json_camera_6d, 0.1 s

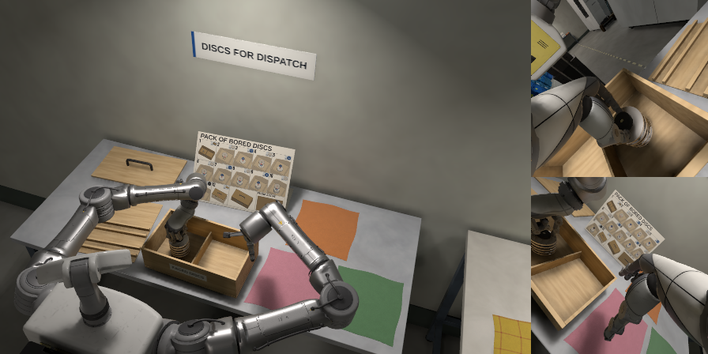R -49 226 1676, -2 73 68, 3 -68 73, 104, tips 9 -10 133, 25 112 135, 6 113 135, -11 113 131. L -333 226 1854, -3 71 70, 59 -55 59, 22, tips 14 -21 134, 16 -70 136, 7 -49 67, -11 -47 60. Base. Camera 1539, 2 -73 -68
{"right": {"position": [-0.049, 0.226, 1.676], "rotation": [-0.999, -0.034, 0.008, 0.029, -0.679, 0.733], "gripper": 0.104, "thumb": [0.009, -0.010, 0.133], "index": [0.025, 0.112, 0.135], "middle": [0.006, 0.113, 0.135], "ring": [-0.011, 0.113, 0.131]}, "left": {"position": [-0.333, 0.226, 1.854], "rotation": [-0.805, -0.430, 0.407, 0.592, -0.551, 0.588], "gripper": 0.022, "thumb": [0.014, -0.021, 0.134], "index": [0.016, -0.070, 0.136], "middle": [0.007, -0.049, 0.067], "ring": [-0.011, -0.047, 0.060]}, "base": [0.000, 0.000, 0.000]}

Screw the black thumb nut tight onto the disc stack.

{"right": {"position": [-0.049, 0.226, 1.676], "rotation": [-0.999, -0.033, 0.008, 0.029, -0.679, 0.733], "gripper": 0.104, "thumb": [0.009, -0.010, 0.133], "index": [0.025, 0.112, 0.135], "middle": [0.007, 0.113, 0.135], "ring": [-0.011, 0.113, 0.131]}, "left": {"position": [-0.332, 0.226, 1.855], "rotation": [-0.540, -0.598, 0.593, 0.841, -0.360, 0.403], "gripper": 0.007, "thumb": [0.014, -0.028, 0.133], "index": [0.018, -0.060, 0.133], "middle": [0.007, -0.049, 0.068], "ring": [-0.011, -0.047, 0.060]}, "base": [0.000, 0.000, 0.000]}
